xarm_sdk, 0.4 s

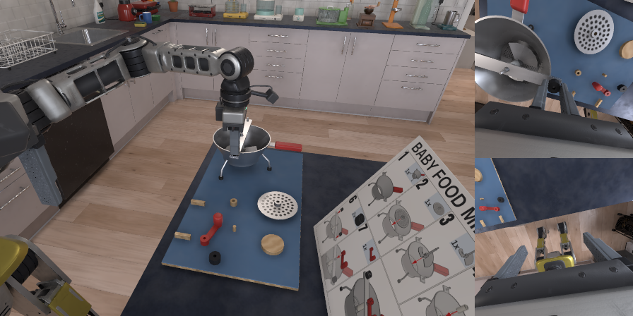R 331 -80 1222, 0 0 -100, 0 -100 0, 110. L 460 397 1044, 0 0 -100, 8 -100 0, 23. Base. Camera 574 -219 1438, -14 81 -57, 98 18 2
right.set_servo_cartesian([331.3, -80.5, 1221.9, -179.9, 0.0, 0.0])
right.set_gripper_position(850)
left.set_servo_cartesian([459.8, 396.8, 1043.8, 179.9, -0.1, 4.7])
left.set_gripper_position(180)
base.move(0.0, 0.0, 0.0)

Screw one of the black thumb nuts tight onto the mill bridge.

right.set_servo_cartesian([331.6, -80.5, 1221.7, -179.9, 0.0, 0.0])
left.set_servo_cartesian([459.8, 396.8, 1042.8, 179.9, -0.1, 5.1])
left.set_gripper_position(296)
base.move(-0.1, 0.0, 0.0)
